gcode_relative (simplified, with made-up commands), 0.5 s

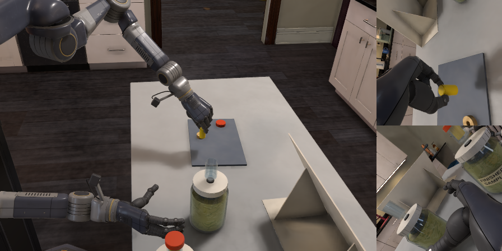R 503 42 137, 64 77 -4, 77 -64 0, 96, tips 15 -26 115, 21 120 115, 4 121 116, -13 120 113, -28 114 95. L 466 453 104, 22 34 -91, -83 55 0, 9, tips 15 -28 124, 16 -61 126, 7 -44 65, -10 -41 58, -21 -40 53. Base. Camera 766 -584 856, -27 78 -57, 94 34 2

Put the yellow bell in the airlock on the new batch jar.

T2 G91 G1 X-0.2 Y-50.8 Z87.0 A0.2 B-0.1 C-8.8 S0.0
T2 M100 (middle) 0.1 -1.1 -2.1
T2 M100 (little) -0.5 -1.2 -0.9
